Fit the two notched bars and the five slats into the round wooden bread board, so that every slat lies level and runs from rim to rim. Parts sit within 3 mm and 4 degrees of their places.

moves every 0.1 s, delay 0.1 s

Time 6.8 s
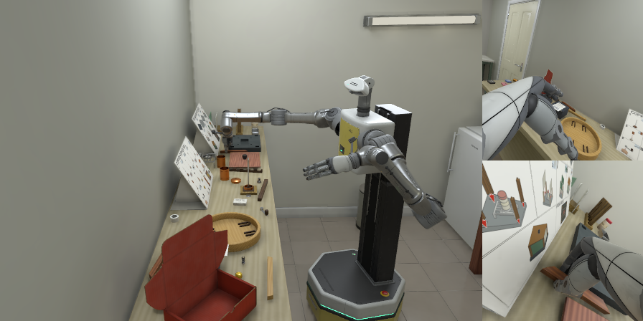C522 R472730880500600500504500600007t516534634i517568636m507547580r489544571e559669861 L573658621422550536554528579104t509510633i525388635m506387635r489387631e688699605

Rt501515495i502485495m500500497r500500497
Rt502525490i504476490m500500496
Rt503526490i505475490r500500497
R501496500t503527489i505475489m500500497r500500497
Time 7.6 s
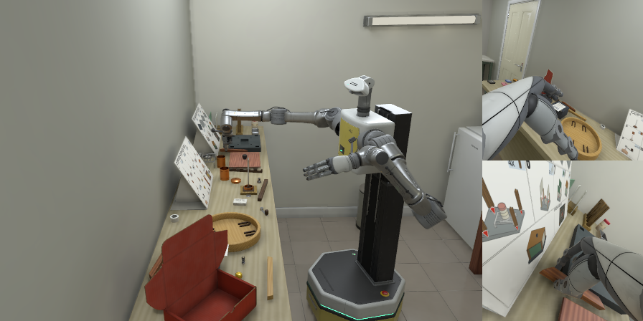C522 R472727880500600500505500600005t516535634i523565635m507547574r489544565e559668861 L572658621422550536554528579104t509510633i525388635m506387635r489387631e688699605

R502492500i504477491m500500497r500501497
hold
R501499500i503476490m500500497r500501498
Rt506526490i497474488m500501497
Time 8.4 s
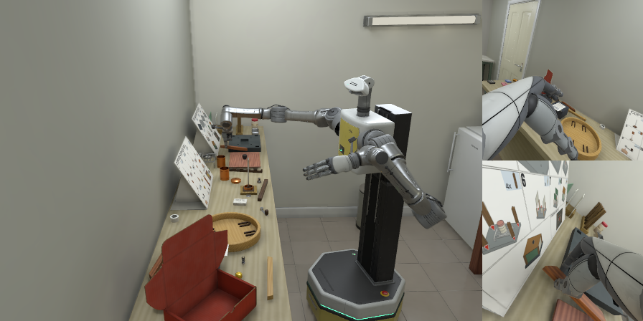C522 R473719880500600500504500600005t516536634i520566635m507548568r489547560e559664863 L572658621422550536554528579104t509510633i525388635m506387635r489387631e688699605

R502477494t507525491i501476490
R502481494t507524491i504477491e499487499
R502487495t507524491i504478491
Rt507524491
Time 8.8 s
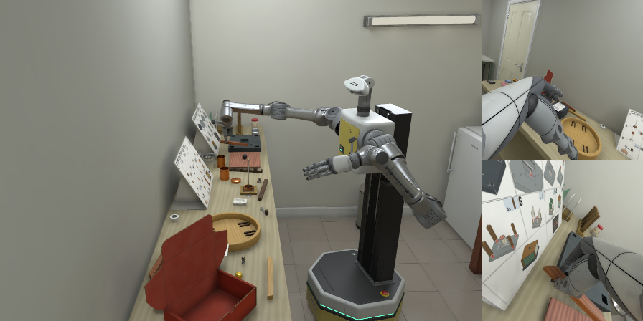C522 R473712878500600500504500600005t516536634i517566635m507548568r489547560e559659863 L572658621422550536554528579104t509510633i525388635m506387635r489387631e688699605

Rt507524491
Rt507525491i504477491
Rt507525490
R501493497500499500500t507524491
R502484492500497500500t507523492i504479492
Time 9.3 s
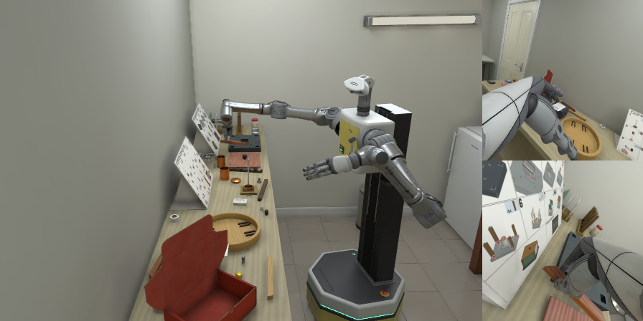C522 R473711877500600500503500600005t516536634i517566635m507548568r489547560e559659863 L572658621422551536554528579104t509510633i525388635m506387635r489387631e688699605

R502478481500494500500t506522492
R502477468500490500500t506522492i503480492
R501479457500487499500t506521492
R501483451500485499500t506521493e495489494 Le499499498
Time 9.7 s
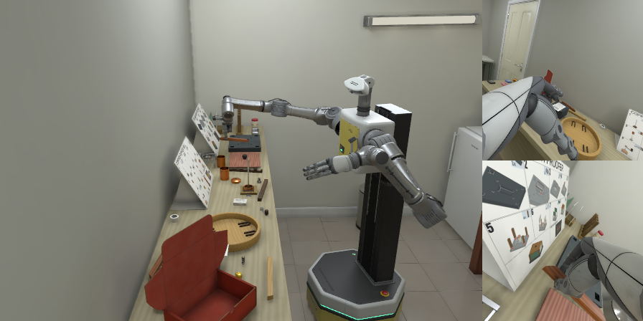C522 R473703867500600501493499600006t516536634i517567635m507548568r489547560e560656864 L573658621422550536554528579104t509510633i525388635m506387635r489387631e688699605

R501486446500484499500t506521493i503481493
R502489446500483499500t506521493
R502491446500483499500t506521493
R502493446500483499500t506521492
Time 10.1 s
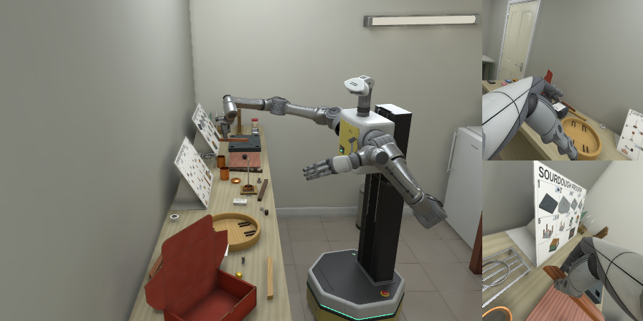C522 R473698845501600502469499595006t516535634i517567635m507548568r489547560e558652862 L572658621422550536554528579104t509510633i525388635m506387635r489387631e688699604

R502494445500483499500t506521492
R502495444500483499500t506521493
R502497445500483499500t506520493
R502498446500483499500t506520493
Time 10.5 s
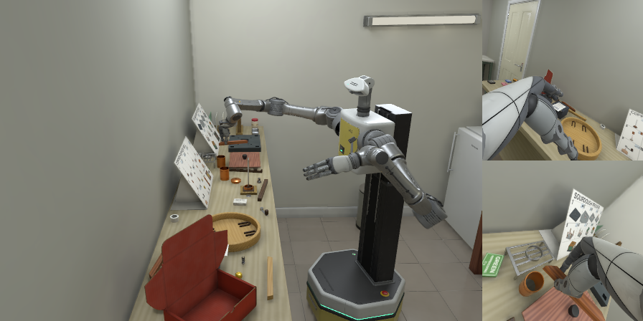C522 R473696818502600503444498583006t516536634i517567635m507548568r489547560e552651853 L572658621422550536554528579104t509510633i525388635m506387635r489387631e688699604

R502499446500483500500t506520493
R502499446500483500500t506520493e488506476
R502500446500483500500t506520493
R502501446500483500500t506520493
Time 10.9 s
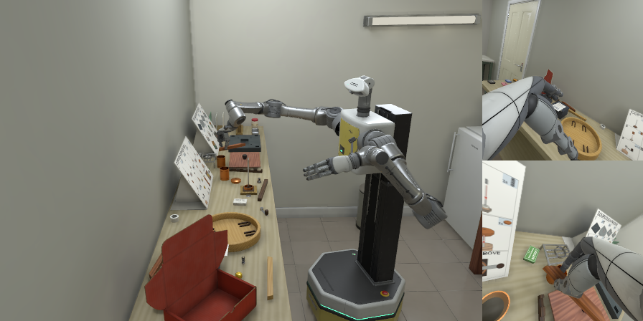C522 R473696795501600505425498566006t516535634i517567635m507548568r489547560e547653843 L573658620422550536554528579104t509510633i525388635m506387635r489387631e688699604

R502501446500483500500t506520493
R502503446500483500500t506520493
R502505447501483500500t506520493
R502505447500483500500t506520493
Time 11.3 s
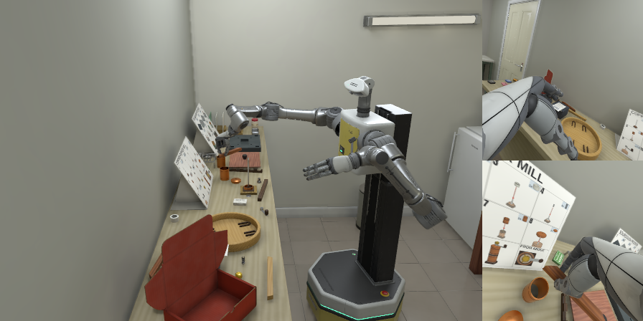C522 R473697771500600506411497545006t516536634i517567635m507548568r489547560e542653831 L573658620422550536554528579104t509510633i525388635m506387635r489387631e688699604

R502506446500483500500t506520493e493509467
R502508447500483501500t506520493
R502510448500483501500t506520493
R502511448500483501500t506520493
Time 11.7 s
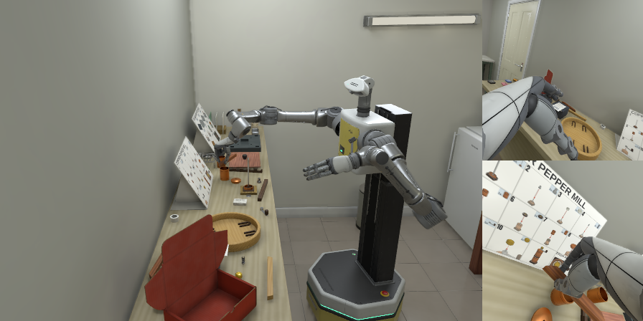C522 R473701751499600507403497524006t516536634i517567635m507548568r489547560e540656821 L573658620422550536554528579104t509510633i525388635m506387635r489387631e688699604

R502513448500484501500t506520493
R502516449500484501500t506520493
R502520452500484501500t506520493e500514464
R502524455500486501500t506520493e502517465
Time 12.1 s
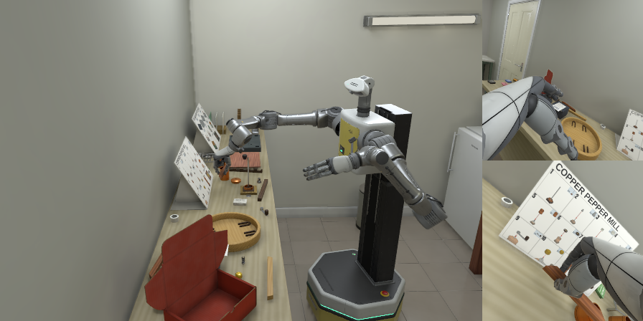C522 R473708725497600508400497497006t516536634i517567635m507548568r489547560e538660802 L573658620422550536554528579104t509510633i525388635m506387635r489387631e688699604

R502527463499488501500t506520493e503519471
R502530474499491501500t506520493
R501529485499494500500t506520493
R500525495t506520493
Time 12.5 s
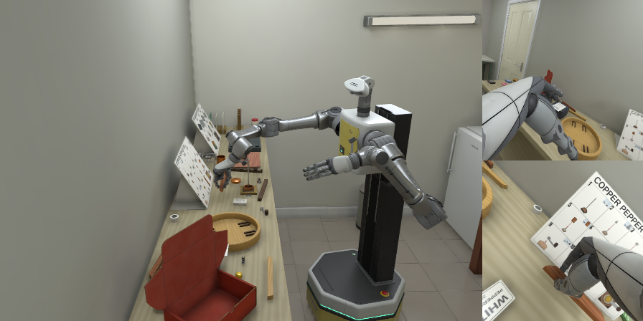C522 R474720712495600508401497483006t516536634i517567635m507548568r489547560e540667793 L573658620422550536554528579104t509510633i525388635m506387635r489387631e688698604

R500517500t506520493
R501508502t506520493
R501501501500500501500t505520493
Rt505520493
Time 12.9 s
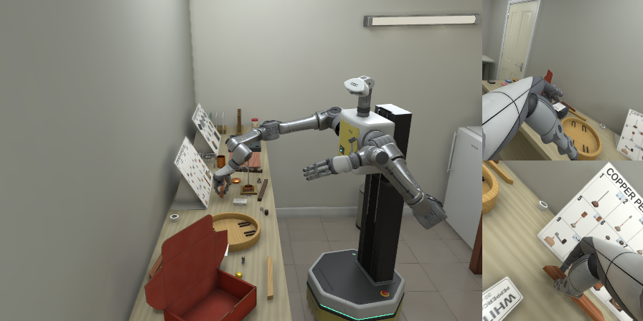C522 R473725712495600507402496483006t516536634i517567635m507548568r489547560e540669792 L573658620422550536554528579104t509510633i525388635m506387635r489387631e688698604

R501498501t505520493
R501498502t505520493
R501499502t505520493
R501503502t505520493
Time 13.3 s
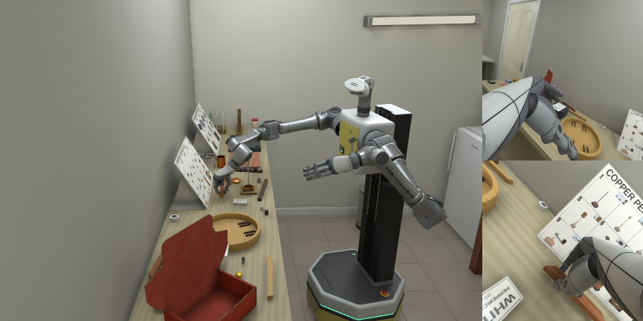C522 R473725712495600507402496483006t516535634i517567635m507548568r489547560e540669792 L573658620422550536554528579104t509510633i525388635m506387635r489387631e688699604

R500507502t505520493
R500508502t505520493
R500507502500499501500t505520493
R500506502t505520493
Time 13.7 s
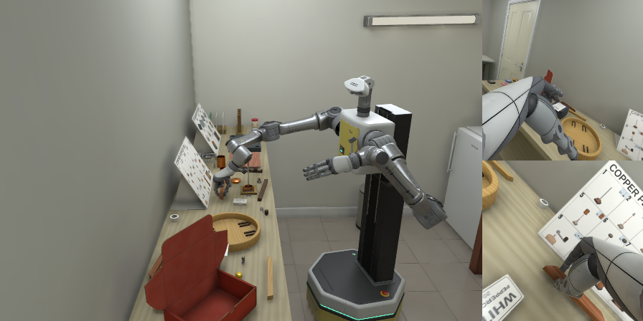C522 R473729712494600507402496482006t516535634i517567635m507548568r489547560e540671792 L573658620422550536554528579104t509510633i525388635m506387635r489387631e688698604

R500504502t505520493
R501502502t505520493
Rt505520493
Rt505520493
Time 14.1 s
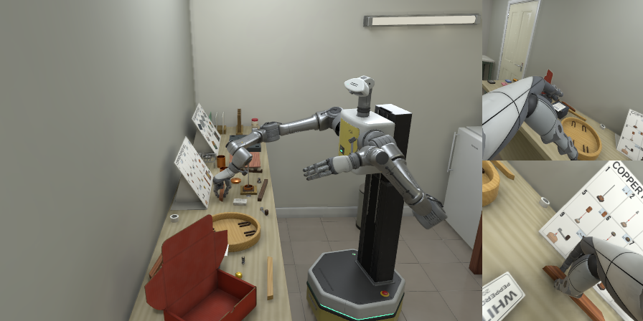C522 R473730713494600507402495482006t516535634i517567635m507548568r489547560e540672793 L573658620422550536554528579104t509510633i525388635m506387635r489387631e688698604

Rt505520493
hold
hold
hold
R501498502
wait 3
Rt503510497i502490497
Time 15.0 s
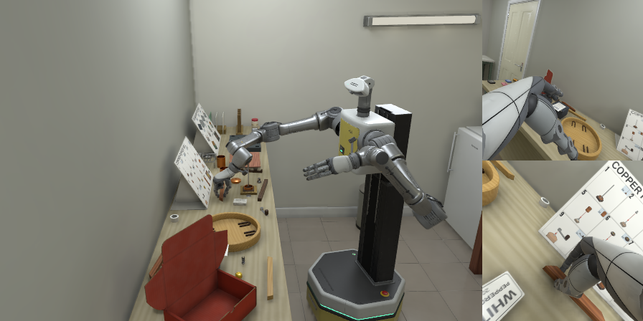C522 R473730713494600507402495482006t516535634i517567635m507548568r489547560e540671793 L573658620422550536554528579104t509510633i525388635m506387635r489387631e688698604

Rt500499500i500499500
Ri500501500
hold
Rt500500499i500501500
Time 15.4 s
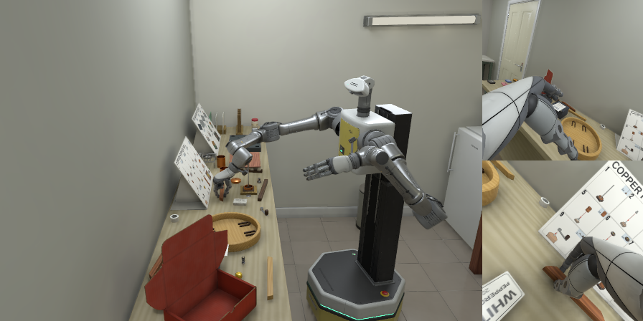C522 R473730713494600507402495482009t516533634i517568635m507548568r489547560e540671793 L573658620422550536554528579104t509510633i525388635m506387635r489387631e688698604

Rt500499500i500501500
Rt499495500i500505500m500500501r500500501
Rt499494500i500506500m500500502r500498505
Rt499495500m500499508
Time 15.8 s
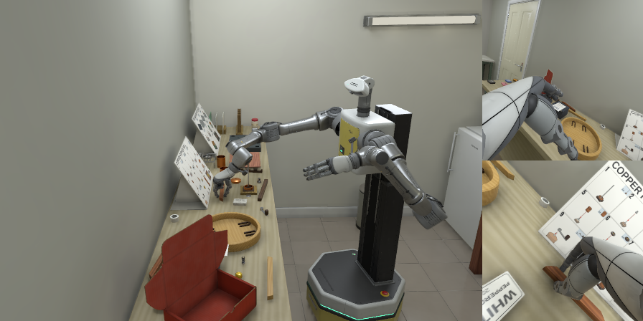C522 R473730713494600507402495482015t515529634i517573635m507548568r489546561e540671793 L573658620422550536554528579104t509510633i525388635m506387635r489387631e688698604

Ri500502500m500499509r500499506
Rm500499508r500499506
Rm500500502r500499506
Rm500500502
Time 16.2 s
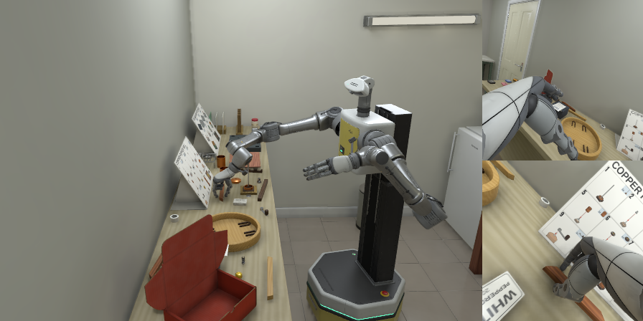C522 R473730713494600507402495482018t515527634i517575635m507547577r489544568e540671793 L573658620422550536554528579104t509510633i525388635m506387635r489387631e688698604

Rm500500502
hold
R500493502m500500502
R501482502t500505499i500494499m499500500
R502470504501502500500t500501500i499499500m500500501
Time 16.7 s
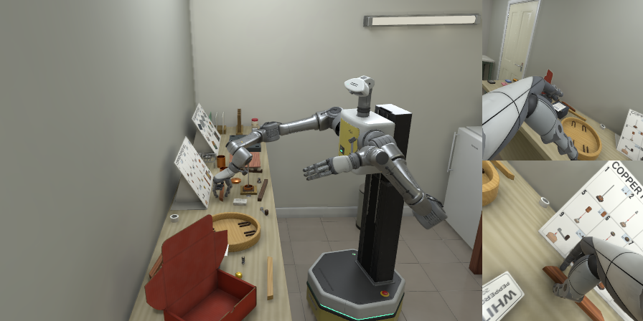C522 R473728713494600507402495482018t515527634i517575635m507547580r489544571e540670793 L573658620422550536554528579104t509510633i525388635m506387635r489387631e688698604

R505462510501506500500t500503500i500497500e497482501
R507460517502510500500t500510498i501491498m500500498r500500498e497480503
R510465524504515500500t500499500i500499500m500501500r500500501e498481504
R511472528504518500500t499497501i499502501r500500501
